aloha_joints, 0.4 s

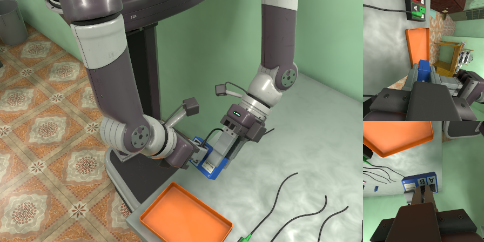R joints 13 36 54 70 62 47 17, 439 -128 947, 5 65 -75, -99 -6 -12, 10. L joints -17 48 49 61 97 43 -71, 478 -96 932, 13 -75 -65, -5 -66 75, 29. Torso joints 842. Camera 741 -391 1519, -52 38 -76, 59 81 0
[-0.294, 0.841, 0.859, 1.063, 1.693, 0.757, -1.238, 0.31, 0.227, 0.622, 0.947, 1.228, 1.079, 0.827, 0.289, 0.11, 0.842]

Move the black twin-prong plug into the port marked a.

[-0.292, 0.842, 0.861, 1.062, 1.686, 0.746, -1.248, 0.21, 0.253, 0.586, 0.932, 1.264, 1.019, 0.840, 0.316, 0.00, 0.842]
